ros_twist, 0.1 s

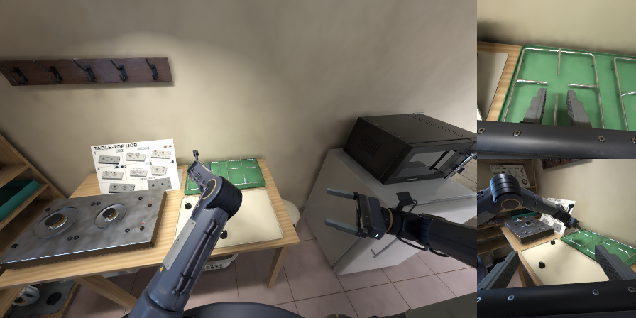R 364 -278 314, 41 90 -12, 91 -41 3, 110. L 750 224 112, 74 15 -66, 19 -98 0, 30. Base. Camera 60 0 727, 79 1 -61, 2 -100 0

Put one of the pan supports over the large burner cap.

right_twist: {linear: {x: 0.000, y: 0.000, z: 0.000}, angular: {x: 0.00, y: 0.00, z: 0.00}}
right_gripper: {position: 0.110}
left_twist: {linear: {x: 0.015, y: 0.002, z: -0.039}, angular: {x: 0.00, y: 0.00, z: 0.00}}
left_gripper: {position: 0.030}
cmd_vel: {linear: {x: 0.000, y: 0.000}, angular: {z: 0.00}}
